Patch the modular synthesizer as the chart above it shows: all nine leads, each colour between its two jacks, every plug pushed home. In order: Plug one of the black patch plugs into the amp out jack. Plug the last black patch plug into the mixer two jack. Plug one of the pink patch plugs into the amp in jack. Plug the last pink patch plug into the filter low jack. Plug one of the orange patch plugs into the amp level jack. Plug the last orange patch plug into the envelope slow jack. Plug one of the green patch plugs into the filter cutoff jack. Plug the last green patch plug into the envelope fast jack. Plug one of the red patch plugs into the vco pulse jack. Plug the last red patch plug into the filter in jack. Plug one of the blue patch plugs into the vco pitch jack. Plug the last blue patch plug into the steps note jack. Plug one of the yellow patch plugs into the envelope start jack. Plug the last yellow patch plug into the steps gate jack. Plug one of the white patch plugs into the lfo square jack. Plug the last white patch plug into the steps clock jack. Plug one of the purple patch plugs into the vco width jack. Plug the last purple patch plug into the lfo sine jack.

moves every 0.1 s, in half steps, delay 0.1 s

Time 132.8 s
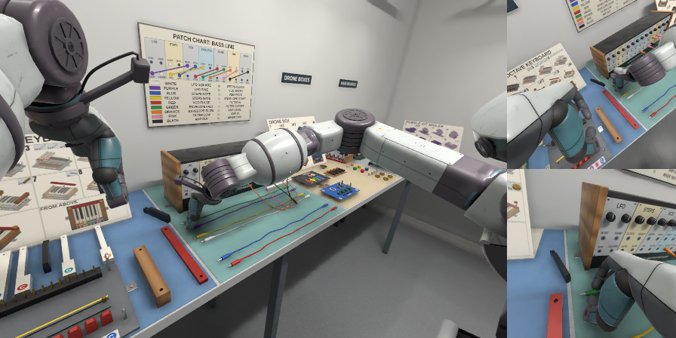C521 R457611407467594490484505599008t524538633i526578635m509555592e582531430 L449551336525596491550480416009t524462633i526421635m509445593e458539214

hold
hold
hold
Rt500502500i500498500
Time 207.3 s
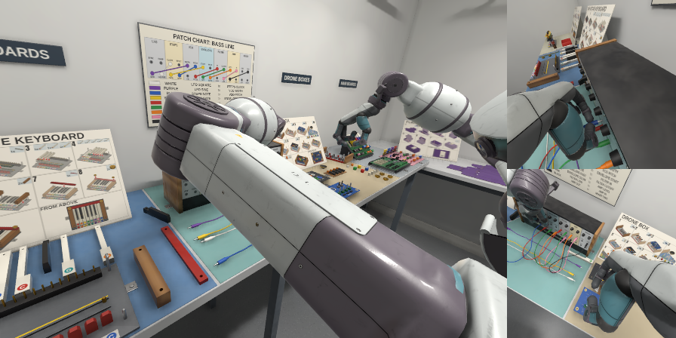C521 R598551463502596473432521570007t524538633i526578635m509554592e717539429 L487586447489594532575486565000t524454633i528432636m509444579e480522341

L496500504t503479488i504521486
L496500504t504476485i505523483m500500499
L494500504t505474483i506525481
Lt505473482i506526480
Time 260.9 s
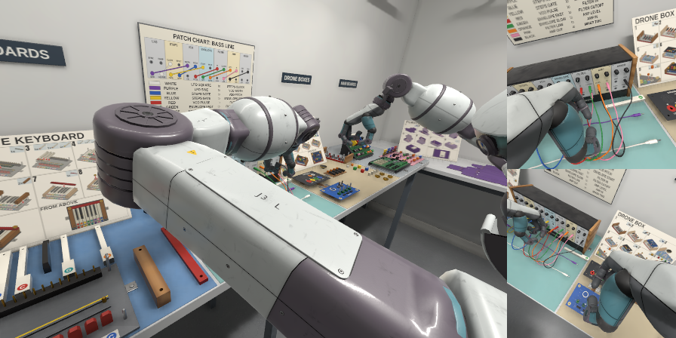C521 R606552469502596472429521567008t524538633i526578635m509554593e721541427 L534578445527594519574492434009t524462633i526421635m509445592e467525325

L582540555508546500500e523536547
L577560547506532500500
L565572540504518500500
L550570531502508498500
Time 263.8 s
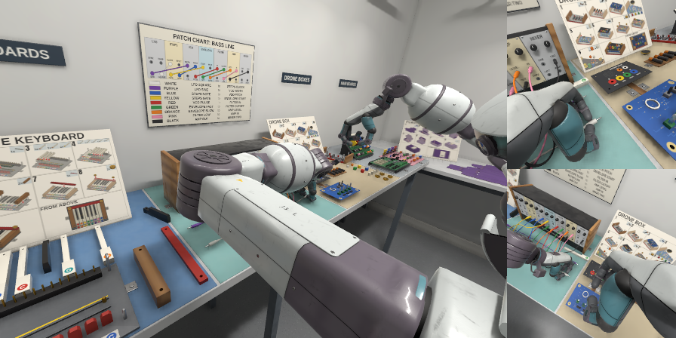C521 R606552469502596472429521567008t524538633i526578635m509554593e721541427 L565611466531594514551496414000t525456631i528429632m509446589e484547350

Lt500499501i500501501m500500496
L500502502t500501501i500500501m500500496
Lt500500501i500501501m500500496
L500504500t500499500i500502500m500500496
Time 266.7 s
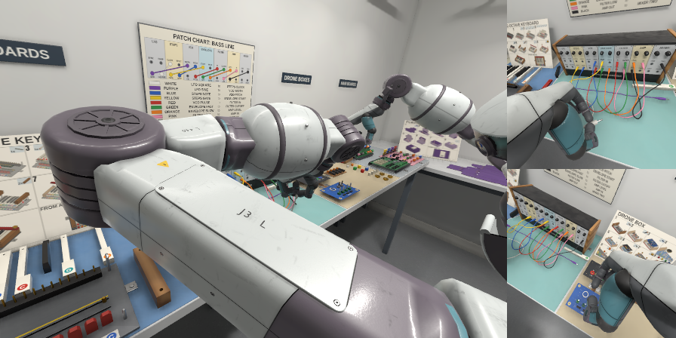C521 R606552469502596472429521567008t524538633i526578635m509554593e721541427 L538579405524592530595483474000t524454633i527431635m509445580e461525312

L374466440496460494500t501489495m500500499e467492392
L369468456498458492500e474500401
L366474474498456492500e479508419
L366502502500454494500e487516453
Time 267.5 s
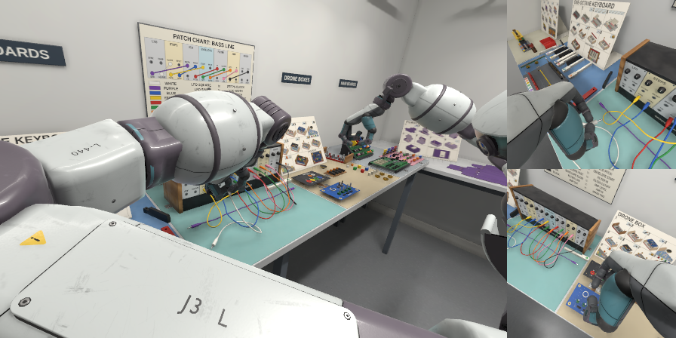C521 R606552469502596472429521567008t524538633i526578635m509554593e721541427 L490574395514590540591472530000t524454633i527431636m509445579e451529285

L436580574504464498500e510538564
L442556570504470498500e511522555
L446538563504476498500
L453522553504480500500
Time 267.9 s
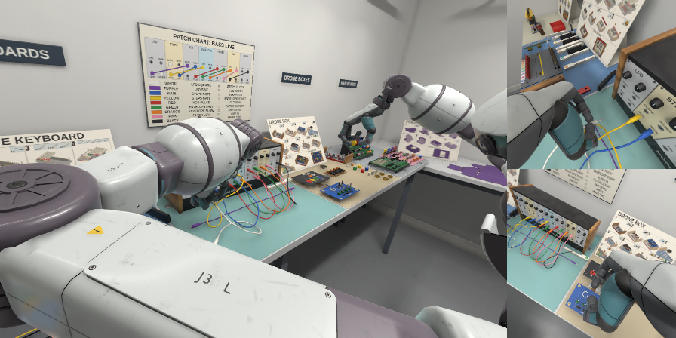C521 R606552469502596472429521567008t524538633i526578635m509554593e721541427 L474592411507589544578468553000t524454633i527431636m509445579e452537296

L461514544502484500500
L478508527502492500500
hold
L500500502t501492496i502510494m500499499
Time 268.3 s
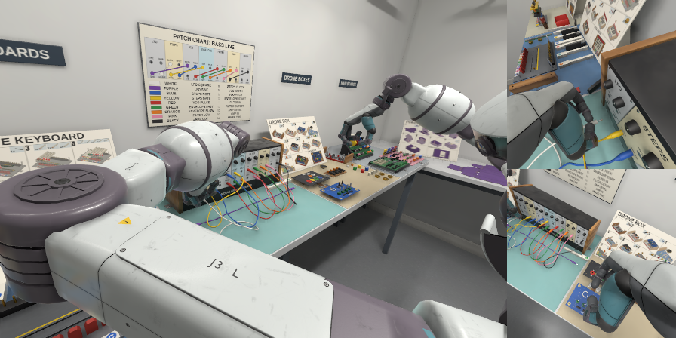C521 R606552469502596472429521567008t524538633i526578635m509554593e721541427 L466595420503589546572466561000t524454633i527431636m509445579e454540304

Lt500495498i501507496
Lt501496498i501506496
hold
hold
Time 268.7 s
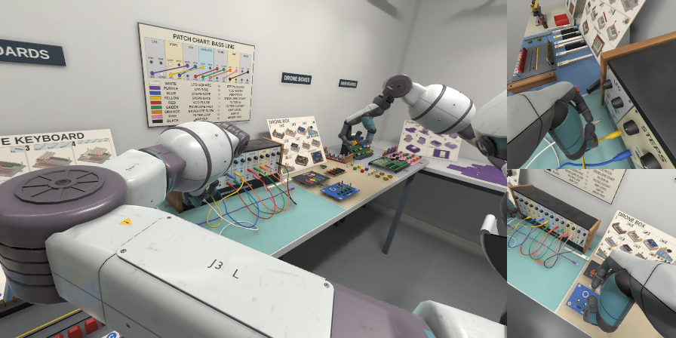C521 R606552469502596472429521567008t524538633i526578635m509554593e721541427 L466595420503589546572466561000t524454633i527431636m509444578e454540304

hold
hold
hold
hold
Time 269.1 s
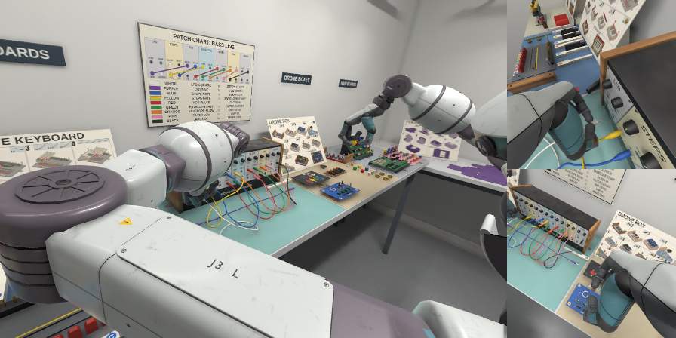C521 R606552469502596472429521567008t524538633i526578635m509554593e721541427 L466595420503589546572466561000t525454633i527431635m509444578e454540304

hold
hold
L493498508
L487498517500498498500
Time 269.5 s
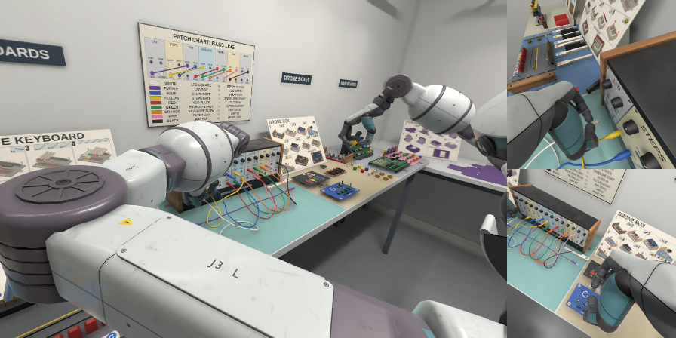C521 R606552469502596472429521567008t524538633i526578635m509554593e721541427 L466595420503589546572466561000t525454633i527431635m509444578e454540304

L485500519e507492516
L487500517e505494510
L489498511500500500500
L492502506
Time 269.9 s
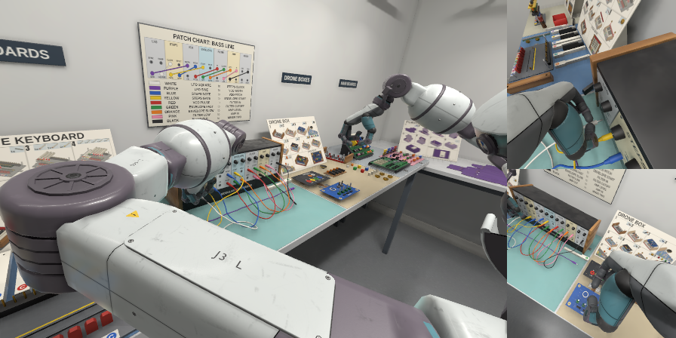C521 R606552469502596472429521567008t524538633i526578635m509554593e721540427 L463595424503589546571466562000t525454633i527431635m509444578e455539306

L492498506
L494500506
Lt500496499
hold
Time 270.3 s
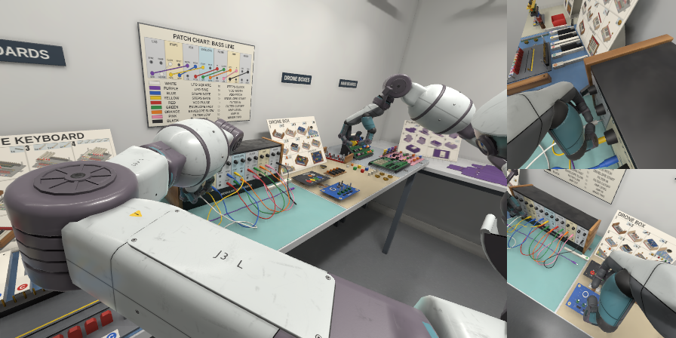C521 R606552469502596472429521567008t524538633i526578635m509554593e721541427 L461595425503589546571466562000t524454633i527431635m509444578e456540307

hold
Lt501492497i502509495m500501501
L498500502t502487494i503513492
L496498504
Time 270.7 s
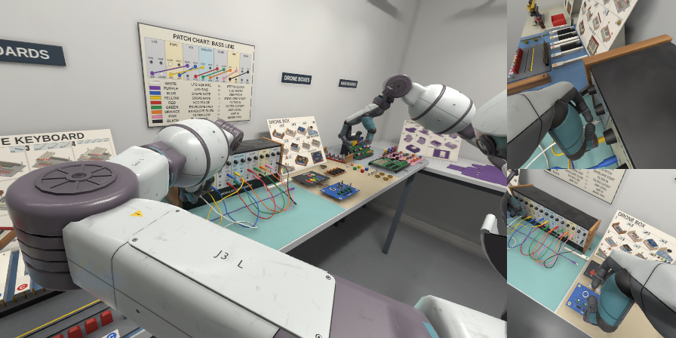C521 R606552469502596472429521567008t524538633i526578635m509554593e721541427 L461595425503589546571466562000t524454633i527431635m509444578e456540307

L496498504498502500500i501514491
Lt503484492i500517488
L500496504t504482490i498519486
Lt506479487i499521484
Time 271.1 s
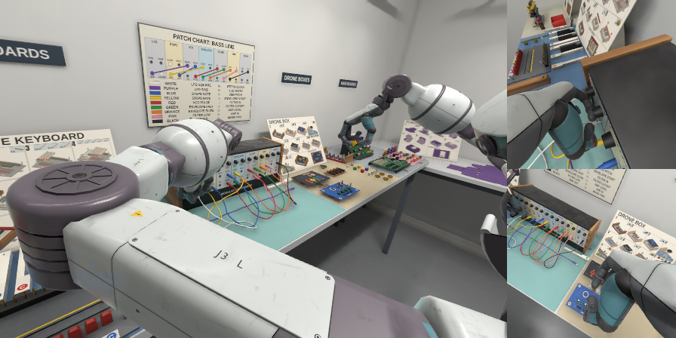C521 R605552469502596472429521567008t524538633i526578635m509554593e721541427 L460595425503589545571466562000t522453633i533431636m509445579e456540308

L498498502t506482490i503519487m500499498
L496500502t505487493i503515490
L496500502t505488494i503514491
L496502502t505486493i504515490
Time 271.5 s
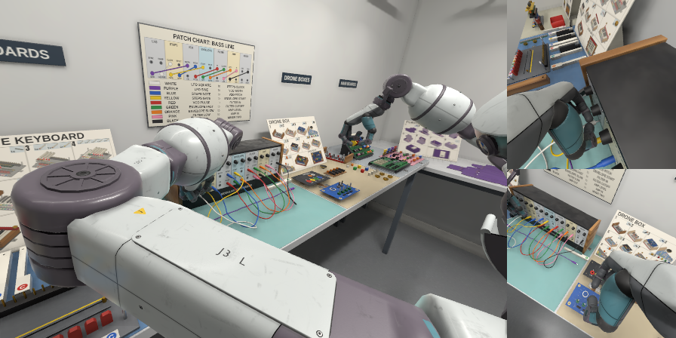C521 R606552469502596472429521567008t524538633i526578635m509554593e721541427 L461595426504589545572466561000t523453633i527431636m509444578e456540308

Lt504483491i504518488m500500501
L494500504t505480489i505520486
L492500506t505478487i505522483
L491500509t505475485i506525481
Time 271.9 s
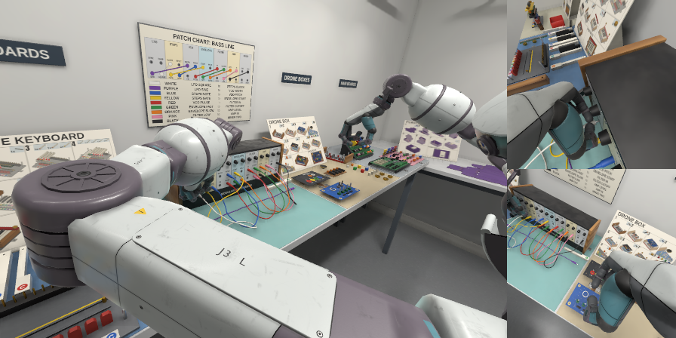C521 R606552469502596472429521567008t524538633i526578635m509554593e721541427 L460595427504589545572466561000t524453633i527431636m509444578e456540308

L491502511t506473483i507527479
L489500511
L487502513
L485502515
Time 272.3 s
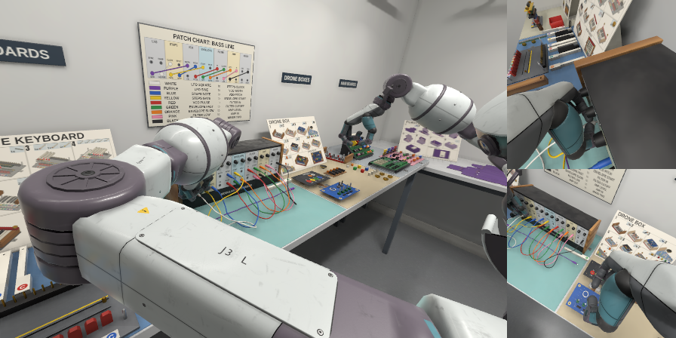C521 R606552469502596472429521567008t524538633i526578635m509554593e721541427 L459595428504589545572466561000t523453633i527431636m509444578e457540310

L485502515
L487502513t506472482i506526481
hold
hold
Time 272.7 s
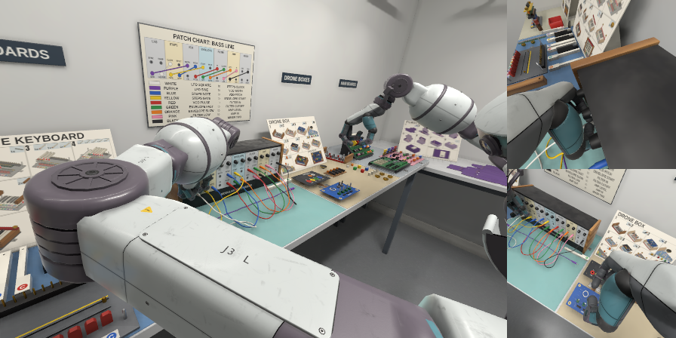C521 R606552469502596472429521567008t524538633i526578635m509554593e721541427 L459594429503589545572466561000t523453633i527431636m509444578e457541310

hold
hold
R473510488500496500500 L490502507t504485492i503515491
R444518471500492502500 L494502504t501500500i500501500
R411526453500488504500 L496502504t499501500i499500500
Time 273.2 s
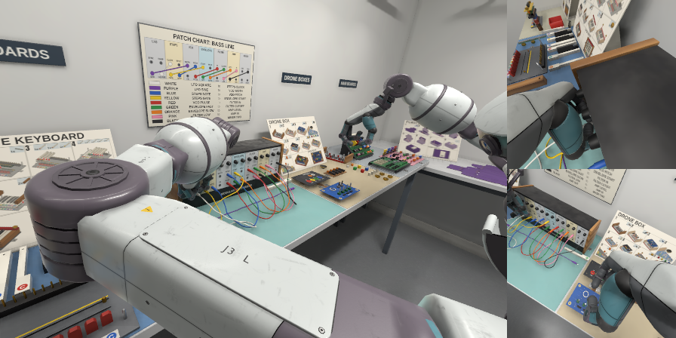C521 R605552468502596472429521567008t524538633i526578635m509554593e720541427 L459594429503589545571466561000t522453633i528431636m509444578e457541311

R392530440498484506500 L498502502i499499500e500494498
R384534431498482508500 L500502500t500501500i500499500e500492498
R381536427498482508500 L502498498t501501500i500498500
R379534427498482508500e430488538 L501482490t500505500i499494500m500500501
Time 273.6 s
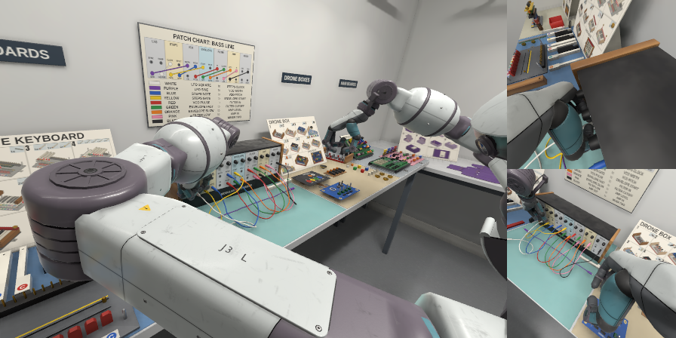C521 R584558456502596472421518559008t524538633i526578635m509554593e711539433 L458594429503589545571466562000t521454633i527430636m509444578e457540310

R379534427496480508500e422486539 L503462478t501509500i498490499m500501506
R379534425496480508500e418486537 L517442455498500502500t502506500i499493499m500502509
R381534425498482508500 L540434433494500506500i500498500m500502509
R381534425498482508500 L559432416493506508500m500500507e493458454
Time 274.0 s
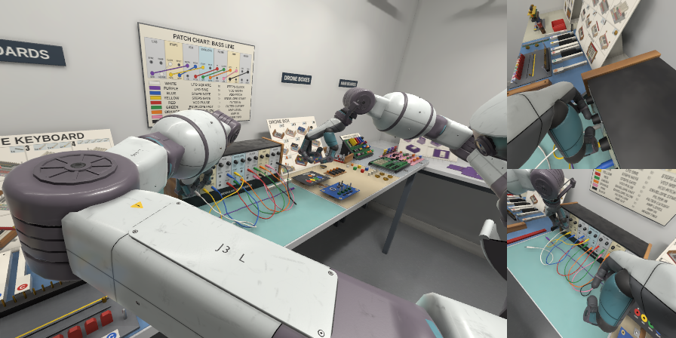C521 R559565441501596471413515547008t524538633i526578635m509554593e694536441 L460588424503589545571467562008t523462633i526421635m509445584e456536306

R379532427497482510500 L562434406491514509500i500501500m500500505e491454444
R379534427497482510500 L546442403490528505500e489438417
R379534427496482508500 L524452406490544503500m500500502e488444399
R379534425496482508500 L505460418492552500500
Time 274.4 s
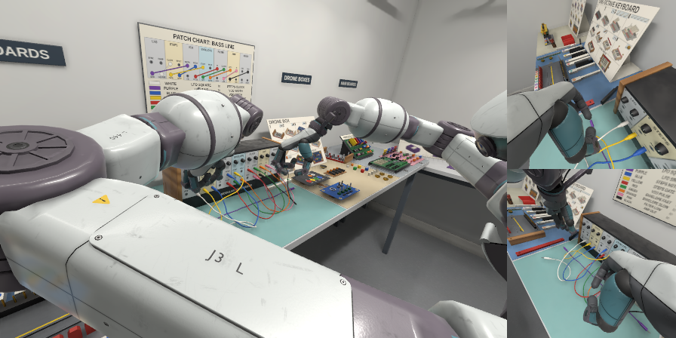C521 R535572426500595469407512535008t524538633i526578635m509554593e673536448 L471575406501591540579475555008t523462633i526422635m509446592e454526294

R377536427496482508500 L494470426492556498500
R379538429496482508500e380516507 L486474435494556496500
R382540431496482508500e382520501 L486472437494556498500
R394548436496486506500e385526495 L488472437496556498500
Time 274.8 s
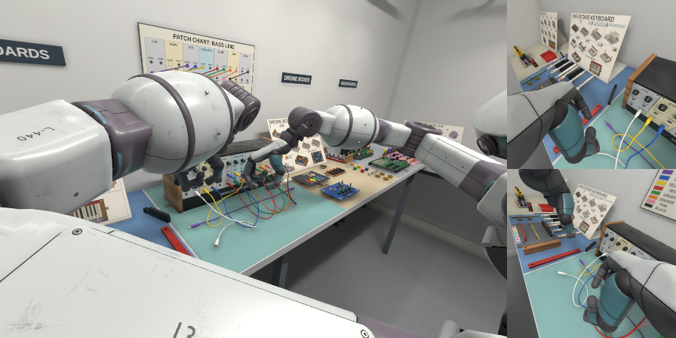C521 R510579410501594467403508522008t524538633i526578635m509554593e647538451 L471567390515593532595477523008t524462633i526422635m509446593e451524271

R406560444498490504500e399532492 L488470437496556500500e496528404
R421570453498494504500e417534491 L488474437496556500500e499532410
R433576460498496504500e431536490 L488474437496556500500e505524414
R450570471e449534491 L488472439496556500500e509516415
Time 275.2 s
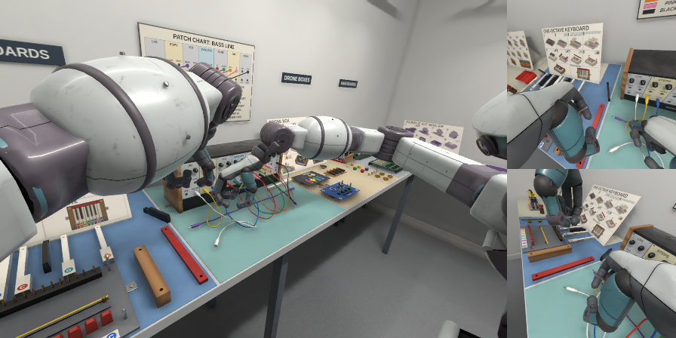C521 R492589399501594465401506514008t524538633i526578635m509554593e626544450 L470562378524594523597478489008t524462633i526422635m509446593e450528252

R465558480e463528492 L488472439496556502500
R481532491 L488472439496554502500
L488474437496554502500
L488474439496554502500
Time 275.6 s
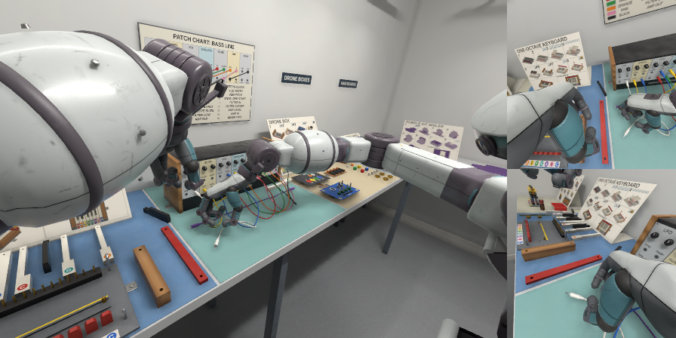C521 R482603393501594465401505512008t524538633i526578635m509554593e617550448 L467556363529595507583478449008t524462633i526422635m509446593e452532236

L488474443498552502500
L491478454498542502500
L494486468498530502500
L497494484498516500500
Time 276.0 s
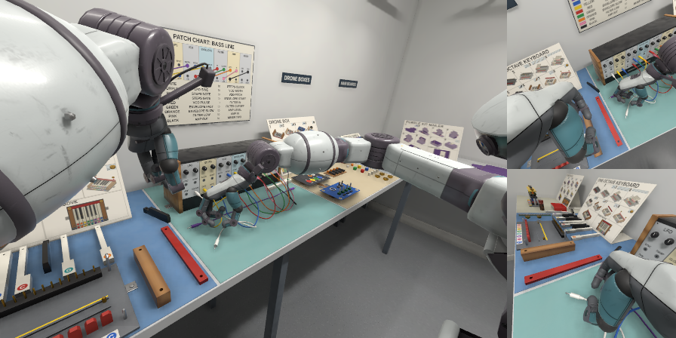C521 R482603393500594465401505513008t524538633i526578635m509554593e618550448 L465551350527596495561479423008t524462633i526422635m509446593e454535225

hold
hold
hold
R501508478500504500500
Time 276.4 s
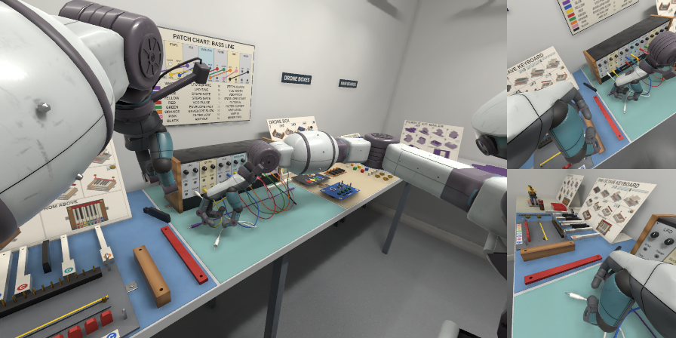C521 R482603393500594465401505513008t524538633i526578635m509554593e618550448 L464550348527596493555479419008t524462633i526422635m509446593e455536224

R501516458502508500500
R501526454502508500500
R500530468502506500500
R501532484500504500500e494508498
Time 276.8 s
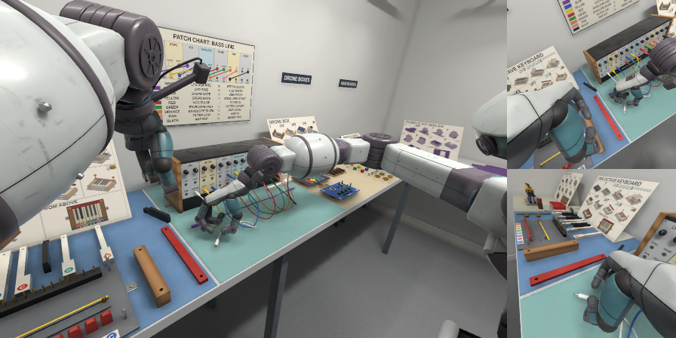C521 R482606387499594466402505517008t524538633i526578635m509554593e616550448 L464550348527596493555478419008t524462633i526422635m509446593e455536224

R500526494
R500516500
hold
hold
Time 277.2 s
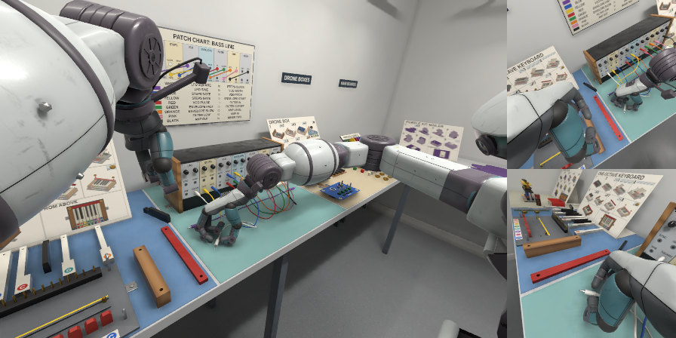C521 R482611385498594466402505519007t524538633i526578635m509554593e615552447 L464550348527596493555478419008t524462633i526422635m509446593e455536224

Rt500501500i500499500 L500500500
Rt500504500i500496500
hold
Rt500504500i500496500
Rt500503500i500496500
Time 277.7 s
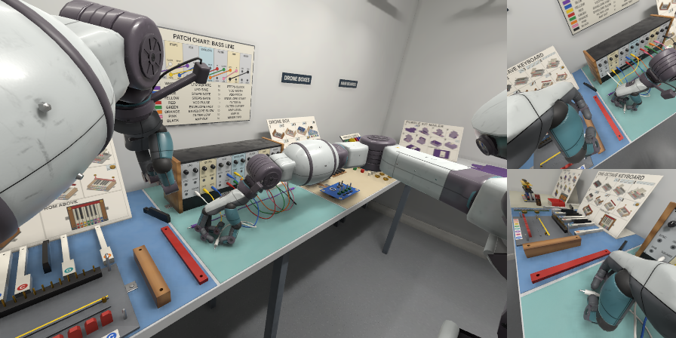C521 R482611385498594466402505518003t524541633i527575635m509554593e615552447 L464550348527596493555479419008t524462633i526422635m509446593e455536224

Ri500496500
Rt500503500i500496500
Rt500503500i500496500
R500502500t500504500i500496500
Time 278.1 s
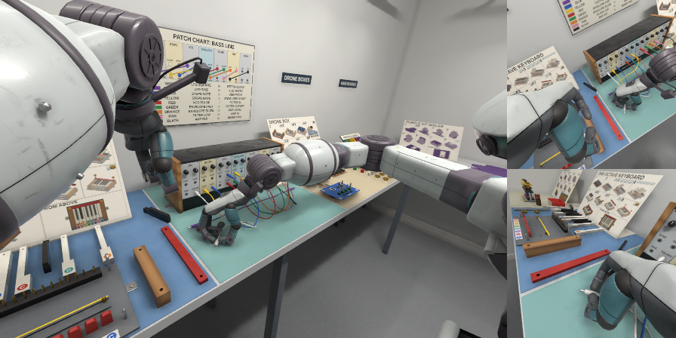C521 R482611385498594466402505518000t524544633i527571635m509554593e615552447 L465550348527596493555479419008t524462633i526422635m509446593e455536224

Rt500500499i500499499
Rt500502498i500498498m500500497
Rm500500496
Rt500503499i500497499m500499496
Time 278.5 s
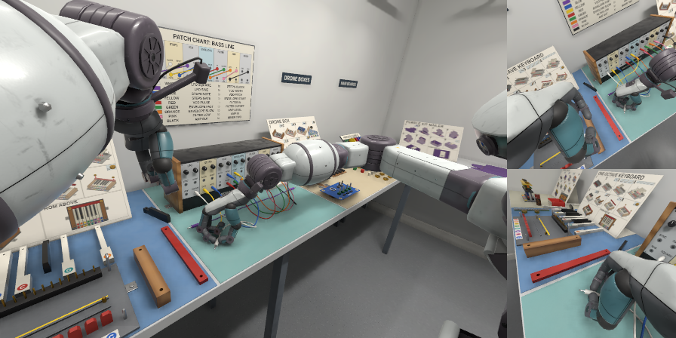C521 R482611385498594466402505518000t524545632i527569635m509555592e615552447 L465550348527596493555479419008t524462633i526422635m509446593e455536224

R500502498m500500497
Rt501504499m500500497
R500500500i501496499m500500497
R500488500t501505499m500500497
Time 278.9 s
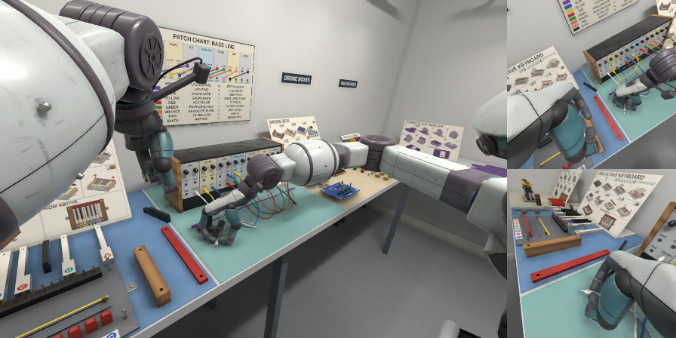C521 R482611385498594466402505519000t524545632i527569635m509554587e615552447 L465550348527596493555479419008t524462633i526422635m509446593e455536224

R500470500t501505498i501495498
R500448500500504500500t501506498i501494497m500501498
R502436502500512500500t501505498i501495497m500500497e504460500
R504438508500528500500m500500496e508450500
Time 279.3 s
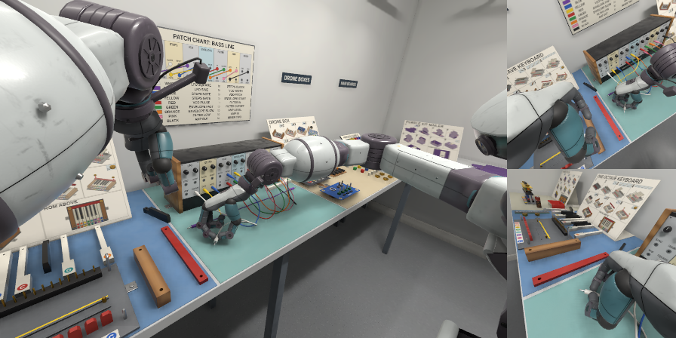C521 R482606385498594466402505519000t524546633i528569635m509555584e615549448 L464550348527596493555478419008t524462633i526422635m509446593e455536224

R509450513500544498500
R511460515500554498500m500501497
R511462515500558498500t501506497i501493496
R511464513500558498500t501507497i501492496e490460493
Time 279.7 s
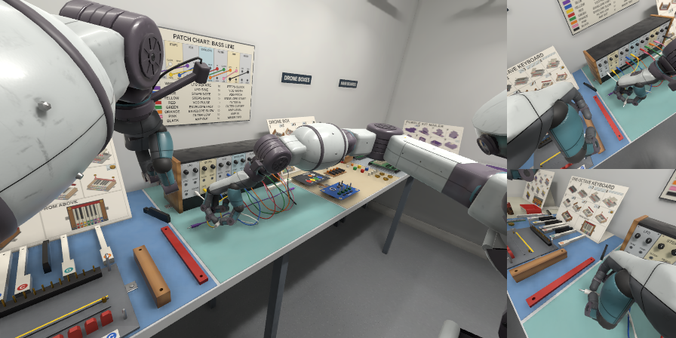C521 R484595387489594467411506545000t525546633i528569635m509555580e617540447 L465550348527596493555479419008t524462633i526422635m509446593e455535224

R511464513500556498500t501509496i501491495e483454489
R511464513500556496500t501510496i502490495e477456487
R511466515500558496500t501511495i502489494e469460484 Le502494498
R507472518500558496500e465464482
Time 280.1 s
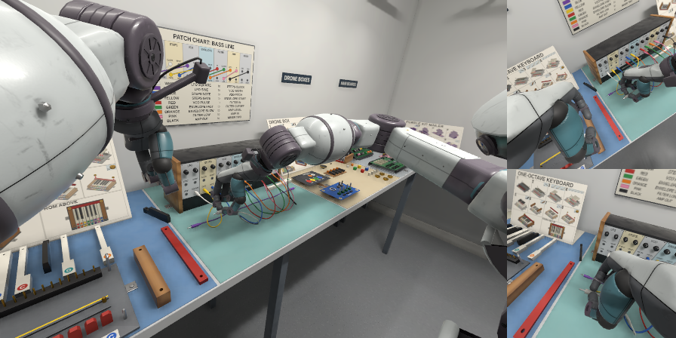C521 R486587390478594473437508577000t524546633i527569635m509556579e614532446 L465550348527596493555479419008t524462633i526422635m509446593e455536224

R503478520500558498500e461466480
R499488524500558498500e455478479
R496492528500558498500e453478477
R494504532498558496500e449492477
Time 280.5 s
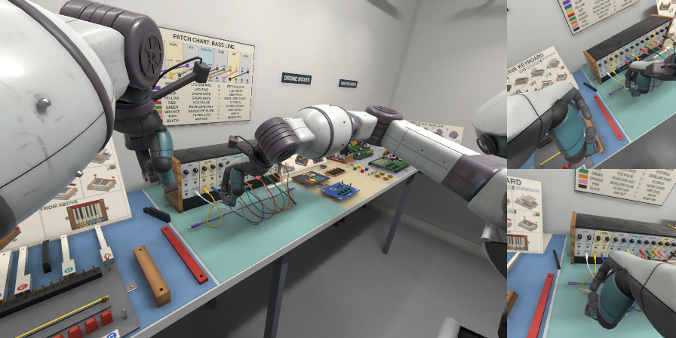C521 R486582395469594482473509596000t524546633i527569636m509556579e607526442 L465550348527596493555479419008t524462633i526422635m509446593e455535224

R490502535498558498500e451492477
R490508537498558498500e451498477
R490508537500558498500e451502477
R488506535500558498500e450492473
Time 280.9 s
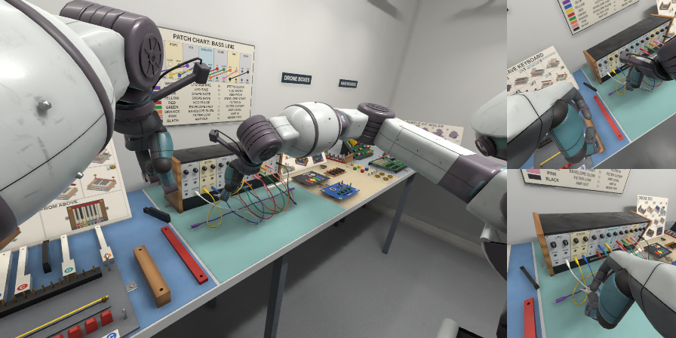C521 R485583403465593494514512598000t524546633i527569636m509556579e598525438 L465550348527596493555478419008t524462633i526422635m509446593e455535224

R488506535498556498500e454468467
R482508539498554498500e454476467
R477508546500552500500e452498471
R465514552500544500500e448518473
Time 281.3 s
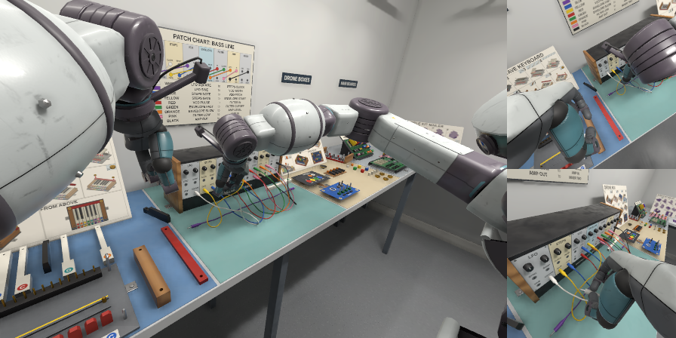C521 R482584411465594507551513585000t524546633i527569636m509556579e589522432 L465550348527596493555479419008t524462633i526422635m509446593e455535224

R455514557500536500500e452516473
R457518553500526500500
R463510542500518502500
R477506523502510502500
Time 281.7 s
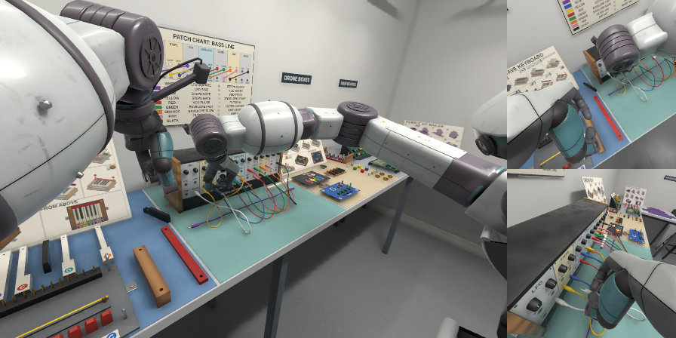C521 R474587422469594515572513568000t524546633i527569636m509556579e579525427 L464550348527596493555478419008t524462633i526422635m509446593e455535224

R493502508
R500500500
Rt501507497i502492496
R500500502500500500500t500504498i501495497m500500499
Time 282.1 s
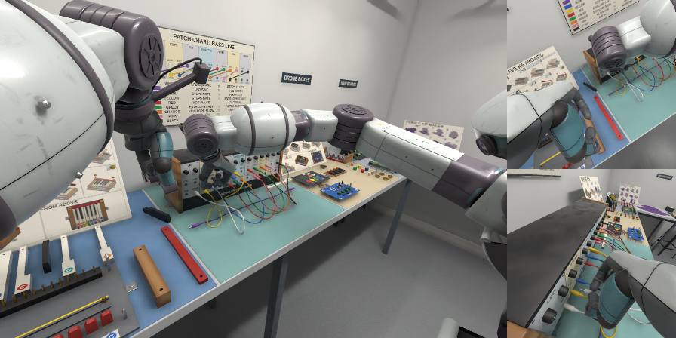C521 R471587425469593517575513565000t524546633i527569636m509556579e576527425 L464550348527596493555479419008t524462633i526422635m509446593e455535224

R494498508498502502500
R487496515498506502500
R485496517
R487498515500502502500
